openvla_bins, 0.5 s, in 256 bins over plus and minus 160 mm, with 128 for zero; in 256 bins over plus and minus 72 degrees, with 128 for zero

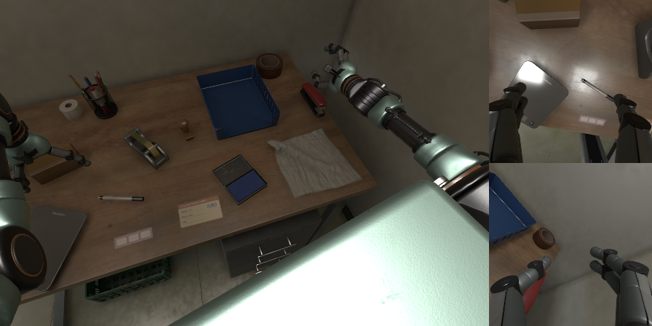R 243 -313 810, -30 -66 69, 48 -73 -50, 58, tips 0 -38 145, 12 37 147, -12 37 147. L -494 28 681, 0 55 84, 88 -39 26, 126, tips 0 75 145, 12 -74 147, -12 -74 147. Camera 746, 0 -55 -84

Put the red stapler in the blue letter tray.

144 110 165 92 117 169 117 128 128 128 128 128 128 128 128 128 128 128 128 128 128 128 255 128 128 128 128 128 128 128 128 128
